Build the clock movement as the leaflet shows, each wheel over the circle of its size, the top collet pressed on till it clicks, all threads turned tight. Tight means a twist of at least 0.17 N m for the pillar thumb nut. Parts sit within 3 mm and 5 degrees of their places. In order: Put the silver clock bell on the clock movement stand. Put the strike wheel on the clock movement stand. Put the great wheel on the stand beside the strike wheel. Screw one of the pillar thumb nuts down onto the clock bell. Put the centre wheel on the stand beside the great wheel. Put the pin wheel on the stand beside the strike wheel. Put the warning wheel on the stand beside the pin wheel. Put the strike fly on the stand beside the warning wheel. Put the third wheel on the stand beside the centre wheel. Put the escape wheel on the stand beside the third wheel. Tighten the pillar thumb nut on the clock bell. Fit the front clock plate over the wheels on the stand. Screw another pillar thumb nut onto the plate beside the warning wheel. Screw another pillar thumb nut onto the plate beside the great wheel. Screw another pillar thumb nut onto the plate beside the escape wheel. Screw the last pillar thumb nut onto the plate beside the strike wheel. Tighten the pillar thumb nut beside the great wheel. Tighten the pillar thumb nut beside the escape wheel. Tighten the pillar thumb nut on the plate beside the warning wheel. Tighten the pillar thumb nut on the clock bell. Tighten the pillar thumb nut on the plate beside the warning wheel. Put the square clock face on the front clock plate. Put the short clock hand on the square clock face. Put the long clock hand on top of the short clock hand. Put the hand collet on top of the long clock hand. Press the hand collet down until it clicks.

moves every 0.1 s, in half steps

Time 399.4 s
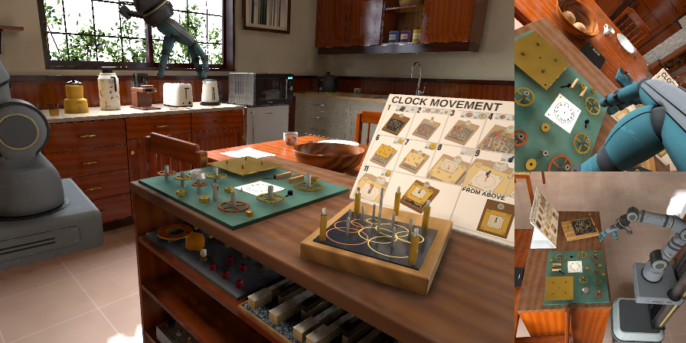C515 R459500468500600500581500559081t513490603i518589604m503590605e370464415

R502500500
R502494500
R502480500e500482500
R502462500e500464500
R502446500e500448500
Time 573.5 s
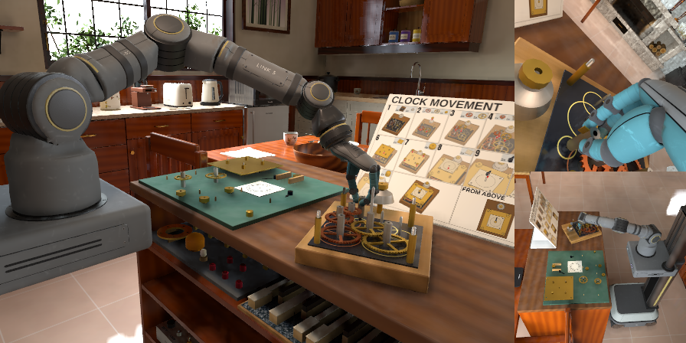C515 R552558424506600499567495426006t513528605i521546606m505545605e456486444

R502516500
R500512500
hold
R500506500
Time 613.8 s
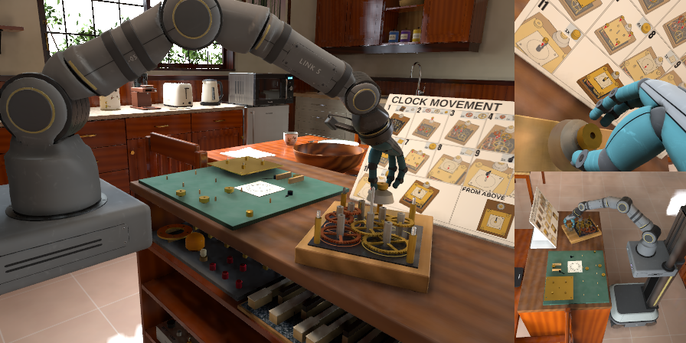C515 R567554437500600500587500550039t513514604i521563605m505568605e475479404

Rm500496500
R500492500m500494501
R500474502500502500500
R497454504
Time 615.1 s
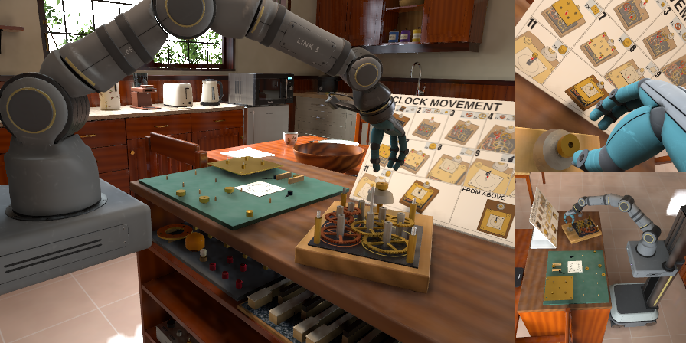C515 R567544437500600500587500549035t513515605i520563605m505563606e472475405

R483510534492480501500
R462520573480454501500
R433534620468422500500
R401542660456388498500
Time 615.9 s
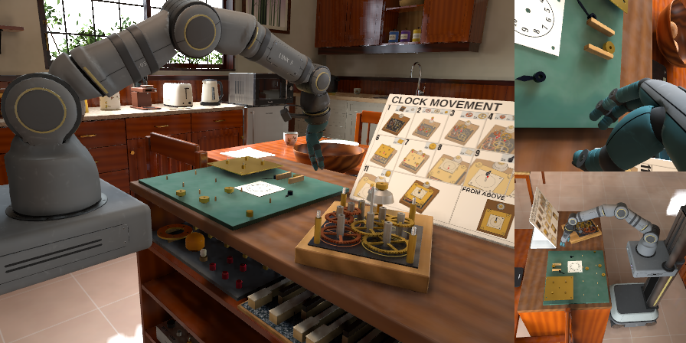C515 R537555481529591470491533594035t513515605i520563605m505562606e472481420

R291526699449290475500e466538600
R287516682455292474500e456536599
R290510661461300474500e449534592
R301502638465314477500e446536583
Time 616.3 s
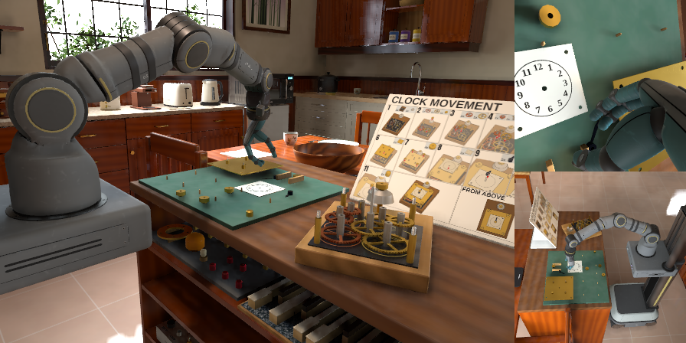C515 R508557508559581497426556537035t513515605i520563605m505562606e465486435

R319498614471334480500e445532573
R344494589476360483500e451528560
R374494565482388485500e457520545
R409494542487420490500e470514530
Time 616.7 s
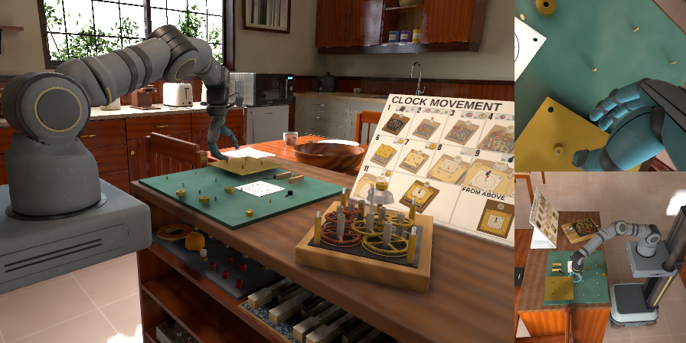C515 R480557527553576537435564460035t513515605i520563605m505562606e457491446

R446496525493452495500
hold
R492498503
hold
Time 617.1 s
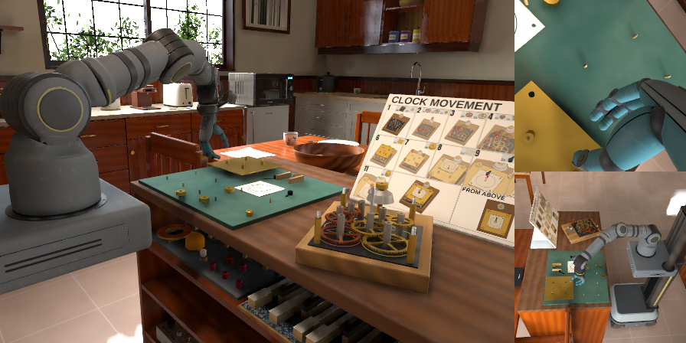C515 R474557529548577543443564449035t513515605i520563605m505562606e455492448

R500498498
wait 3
R503498496
hold
R503498496
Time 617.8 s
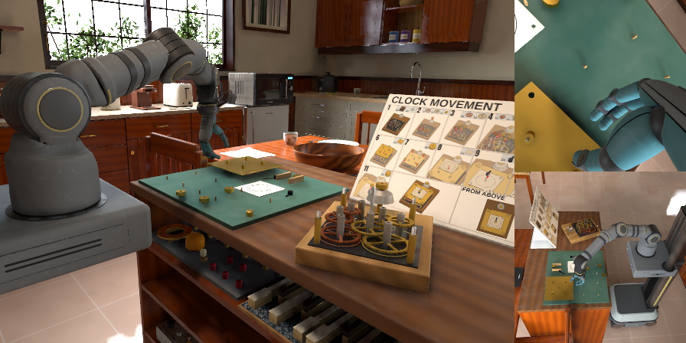C515 R474556529548577543443564449035t513515605i520563605m505562606e455492448

hold
hold
R504520501t500502500i500498500m500499500
R507542505t501511498i499495499m500494498
R509564507t500503500i500498500m500497500
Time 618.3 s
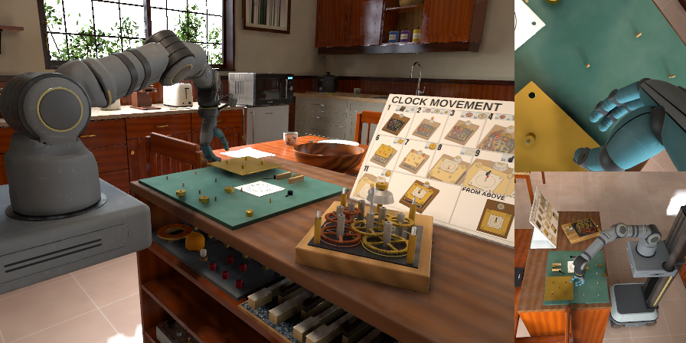C515 R475560529548577542443564449027t513520604i520560605m505560605e455493448

R509572509t500509498i499495499m500495499
R511560512502500498500t501518494i499490498m500491497
R514542512503500496500t500499500i500499500m501500500
R520520515505500495500m500503501
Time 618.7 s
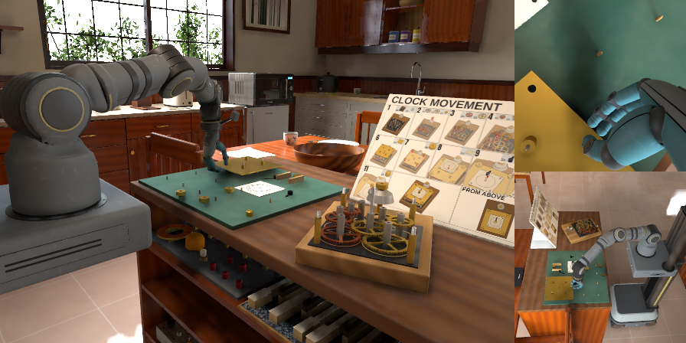C515 R477569531549576543443565450013t513529602i519555604m506555604e454499451

R522508517505500495500
R520500515507500493500i500503501
R513498510507500493500i500501500
R508498503507500491500
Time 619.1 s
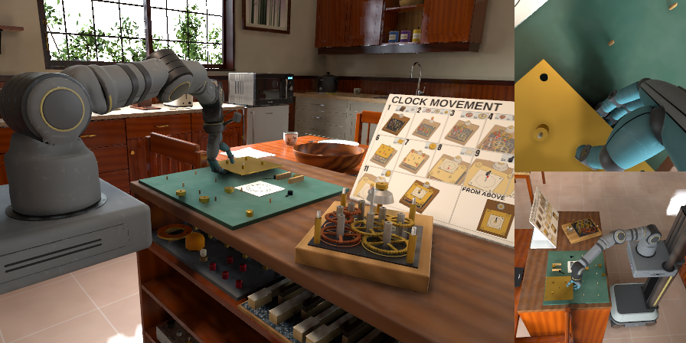C515 R479570534551573545445569452026t513521604i520559605m505558605e453502452

R504498501507500491500
R504498501509500491500
R504498501509500491500i500499500
R502498500509500491500
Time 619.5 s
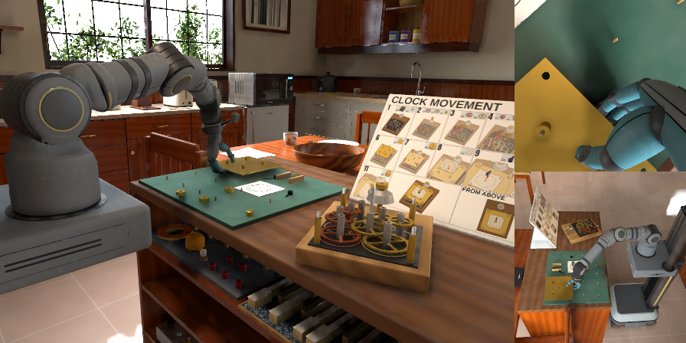C515 R480569534555568549449573455026t513521604i520560605m505558605e455499451

R502498500507498491500i500498500
R504498501507500491500
R504498501507500491500
R504498501509500491500i500497500
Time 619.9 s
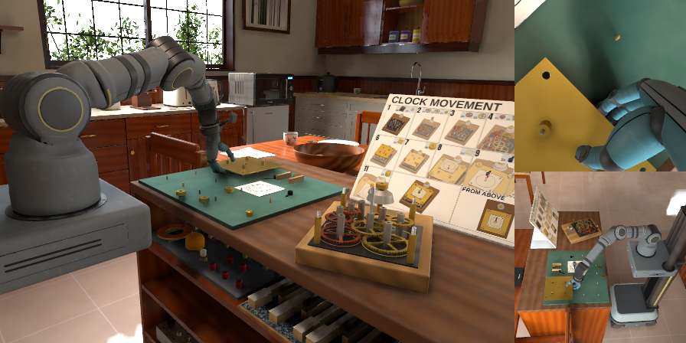C515 R480569534558563551453577458026t513520604i520560605m505559605e455496449

R504498501509500491500
R504498501509500491500m501501501
R504498501507500491500
R504498503507500491500i500496499
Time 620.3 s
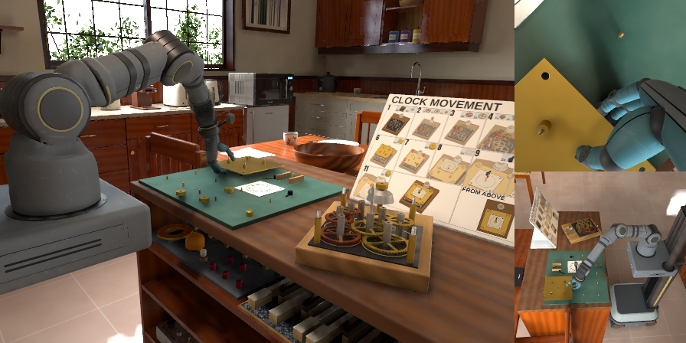C515 R480568534561558554456581462026t513520604i520560606m506559606e455493448

R504498503507500491500
R506498503507500491500
R504498501509500491500m500500499
R504498501509500491500
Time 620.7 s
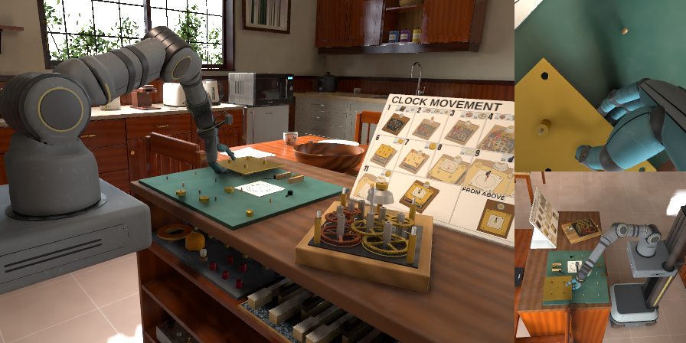C515 R481568535563553557460585465026t513520604i521559605m506559605e455491448

R504496501509500491500m499500499
R506496501507500491500i499497500m499500500
R506496503507500491500
R506496503507500491500
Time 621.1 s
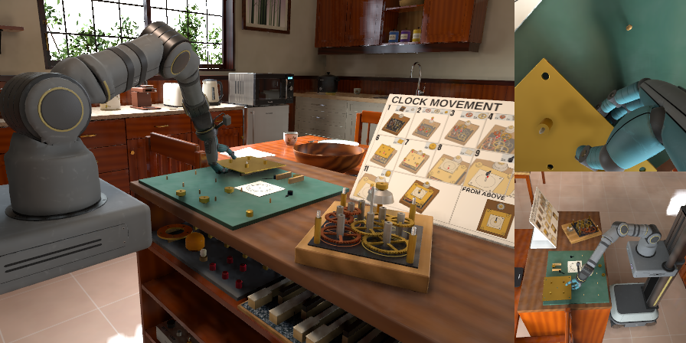C515 R481568535566547559465588469026t513520604i520559606m505559605e454489448

R504496503507500491500
R504496503509500491500
R502496500509500491500
R504496501509500491500i499496499
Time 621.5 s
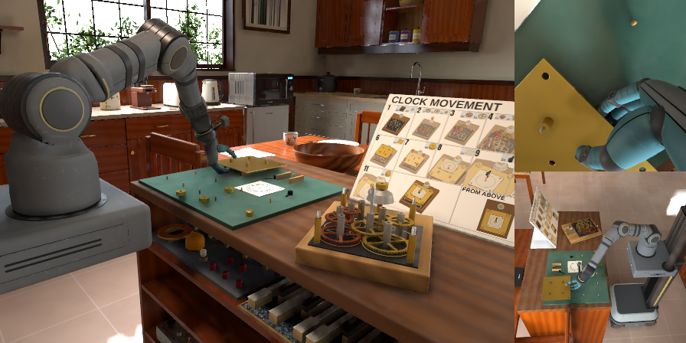C515 R482567536568542560468591472026t513520604i520559606m505560606e453487448

R504496501507500491500m500498499
R506496501507500491500e496496499
R504496501507500491500
R506496503507500491500i500497499
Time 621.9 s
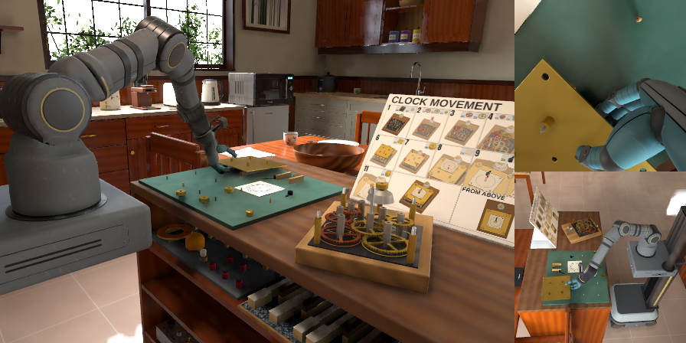C515 R482567536570536562473593476026t513520604i519558605m505559605e452486448

R507496505507500491500
R515496510507500491500
R522496517507500491500
R529498522507500491500m500499500
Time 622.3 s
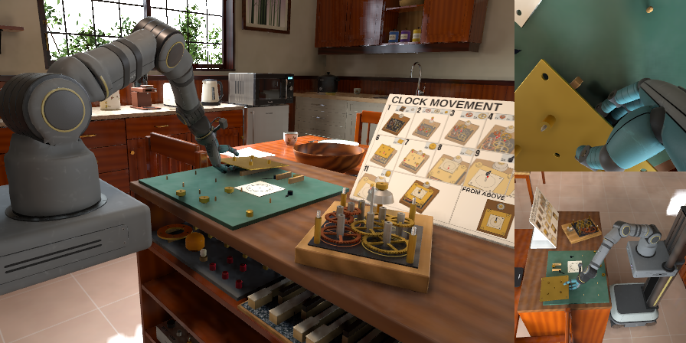C515 R485566538572529563478596480025t513520604i520558605m505559605e451487448

R531498524507500493500
R531498524
R531498524i500499500
R533500527
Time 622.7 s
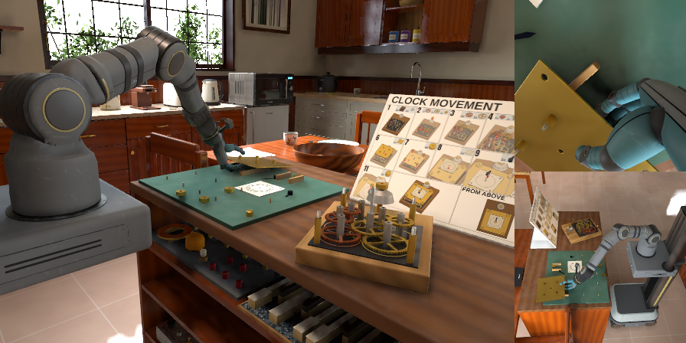C515 R490566542572526564481597483025t513520604i520557605m505558605e451491450

R531498526m500501500
R531500526
R529498524i500501500
R522500517
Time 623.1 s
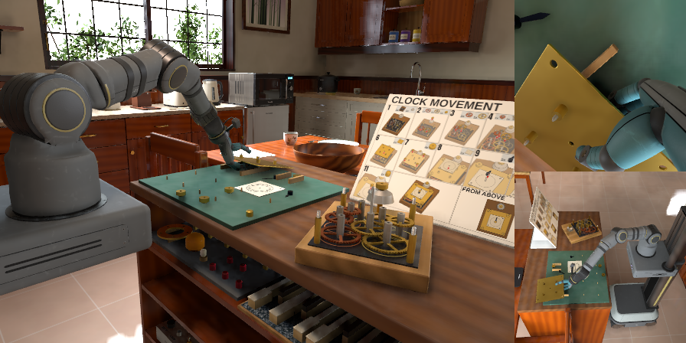C515 R494566547572526564480597483025t513520604i520558605m505559605e452497452

hold
hold
hold
hold
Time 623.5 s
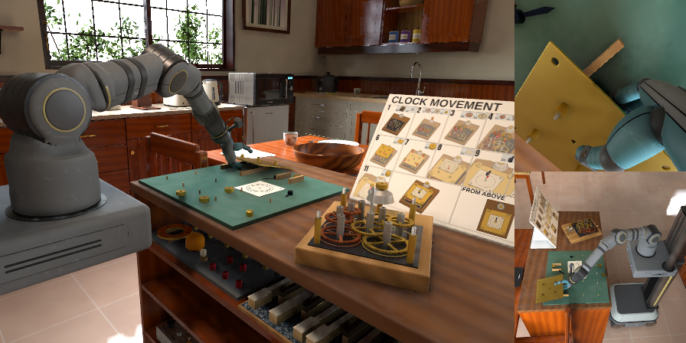C515 R495566547572526564480597483026t513520604i520558605m505559605e451499453

Rm500500501
hold
hold
Rm501500500
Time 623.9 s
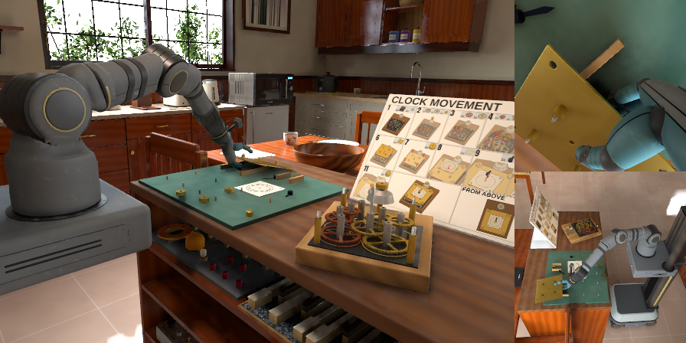C515 R495566547572526564480597483026t513520604i520558605m505558606e451499453

hold
hold
Rm500501500
hold
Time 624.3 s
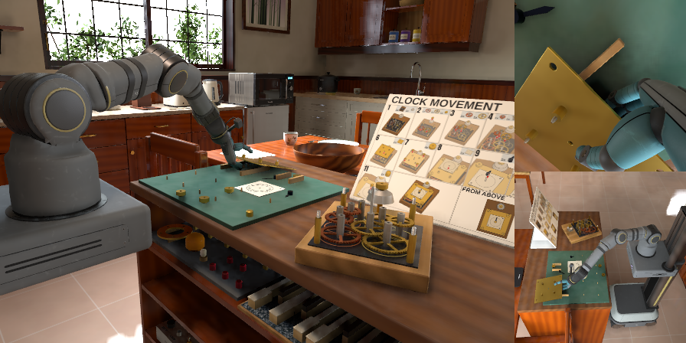C515 R495566547572526564481597483026t513520604i520558605m506558606e451499453

hold
hold
hold
hold
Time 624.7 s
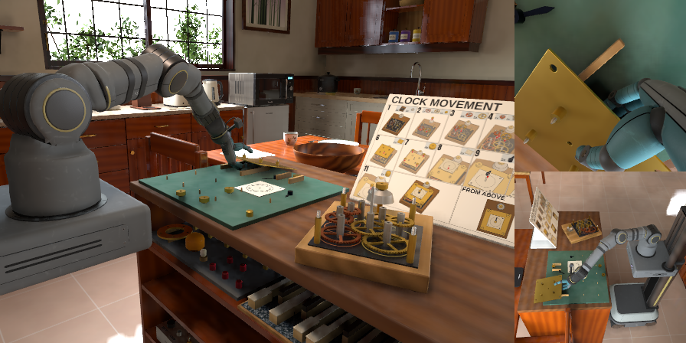C515 R495566547572526564481597483026t513520604i520558605m506559606e451499453

Rm499501499
hold
hold
hold
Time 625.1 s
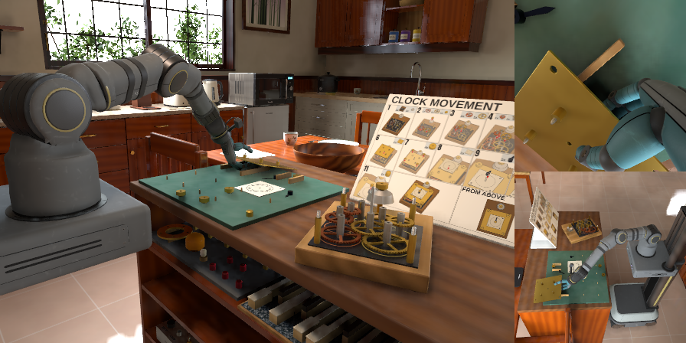C515 R495566547572526564481597483025t513520604i520558605m505558605e452499453

Rt500501500m500500501
Rt500504500i500496500m500497500
Rm500496500
Rt500504500i500496500m500495500
Rt500504500i500501500m500501500
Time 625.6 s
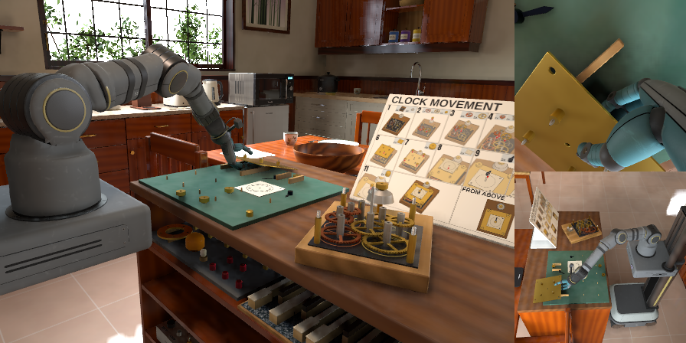C515 R495566547572526564480597483019t513524604i520556605m505556605e451499453

hold
Rt500503500
Rt500503500
Rt499504500
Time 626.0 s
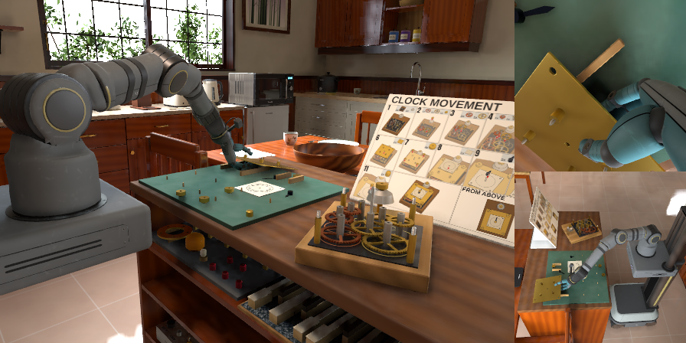C515 R495566547572526564481597483017t513528604i520558605m505558605e451499453

hold
Rt500503500
Rt500503500
Rt500503500
Rt500503500
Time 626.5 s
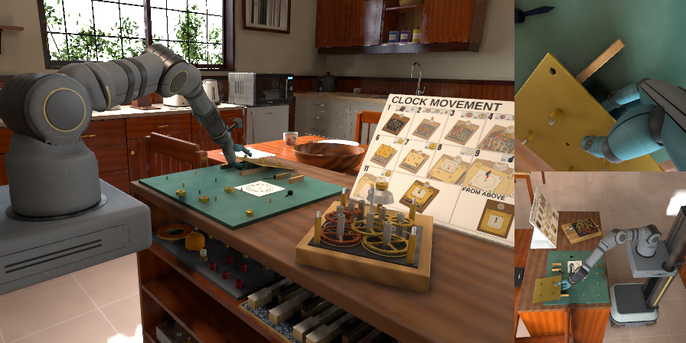C515 R495566547572526564481597483014t513532604i520558605m505558605e451499453

Rt500503500
Rt500504500
Rt500502500i500499500m500499500
Rt501512494i499493498m500493497
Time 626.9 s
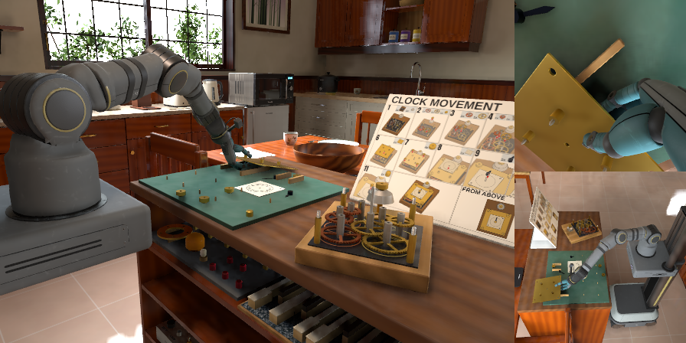C515 R495566547572526564481597483010t513536604i520558605m505557605e451499453

Rt504526485i498485495m500486494
Rt506535473i497478491m499480490
Rt505528478
Rt505527479m499482491
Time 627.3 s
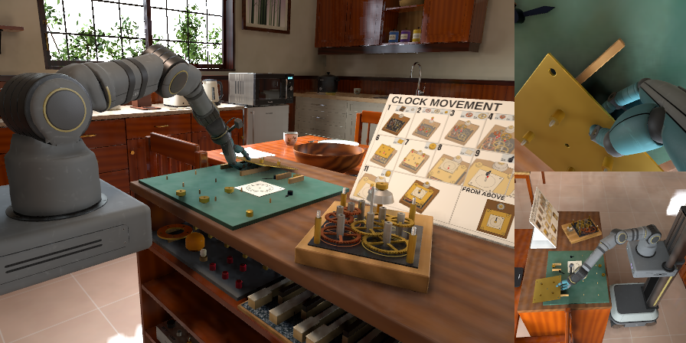C515 R495566547572526564480596482000t513545600i518554604m504554604e451499453

Rt506526480
hold
R500496498
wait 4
R500494498
hold
hold
R499490496509500491500
R497488495517500482500
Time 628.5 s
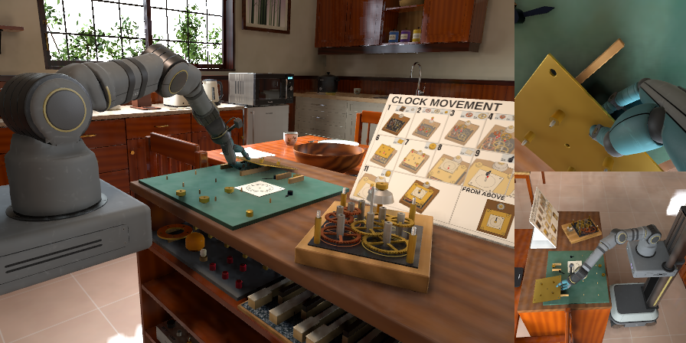C515 R495566547572525564481597483000t513545600i518554604m504554604e451499453

R495486493522500475500
R493484493526500473500
R495484491526500471500e467470507
R495482491528500472500
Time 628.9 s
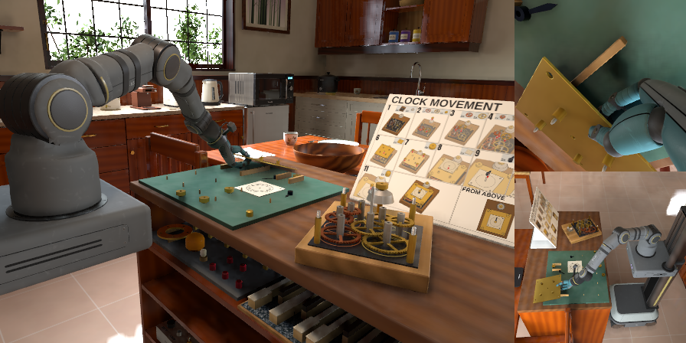C515 R494564547575507566495600495000t513543601i518554604m504554604e447493454

R495480491528500470500
R493476491528500470500t505528478
R491472491528500470500
R491468493528498470500
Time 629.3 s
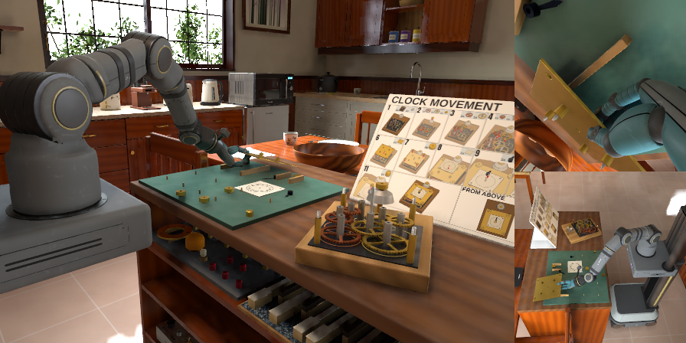C515 R493561546574486566511599508000t513542601i518554604m504555604e442491455

R489462490526498473500
R489456490523498477500
R491462493516500484500
hold
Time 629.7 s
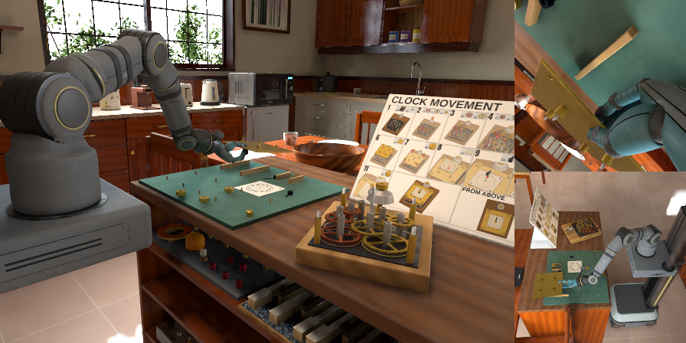C515 R491555544571470564522595520000t513542601i518553604m504554604e440490455

hold
hold
Rt504530477i500482493
R503494496505500497500
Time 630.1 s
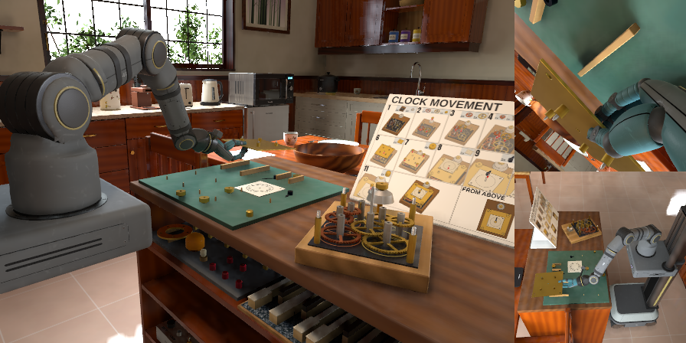C515 R491554544571469563523595521000t513542601i518553604m504554604e440489455

hold
hold
hold
R500494498503500496500
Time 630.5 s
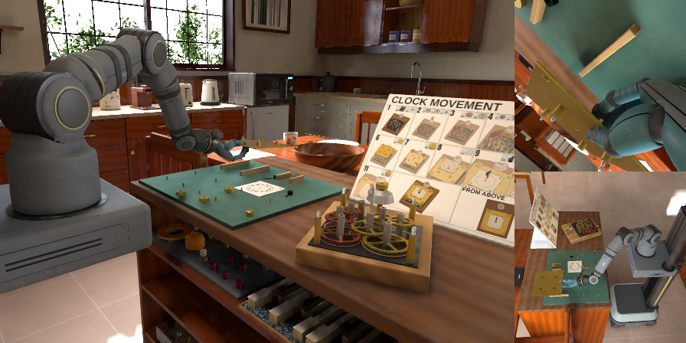C515 R491554544571468563524595522000t513542601i521553604m505555604e440490455

R500486498
R500472498
R494452485505500497500
R483436461
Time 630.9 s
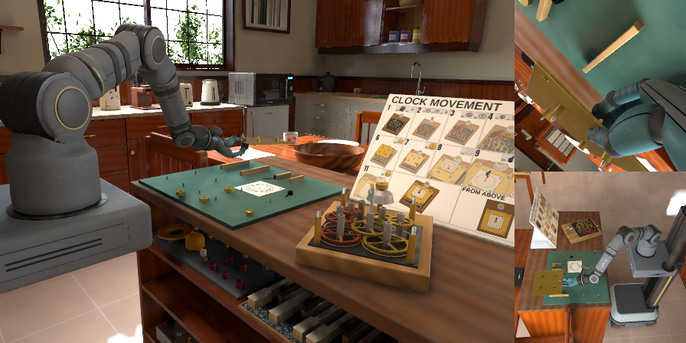C515 R491551544570468563524595521000t513542601i521553604m505555604e440487454

R471426433507500495500
R460418412
R454412399507498495500
R448410392507498495500
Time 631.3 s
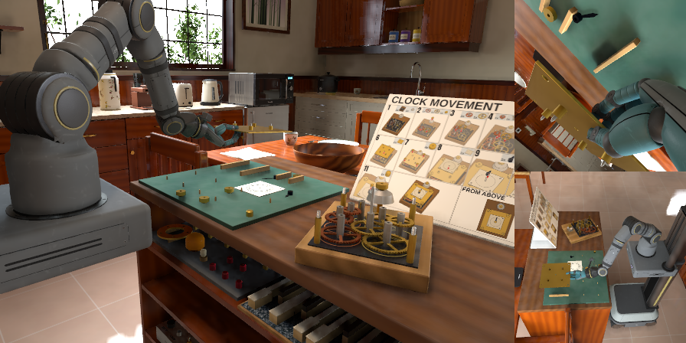C515 R484538530570466563525594523000t513542601i521553604m505555604e437473446

R450412392507498495500
R452418396507498495500
R460428412t505530476i496483493
R469444431
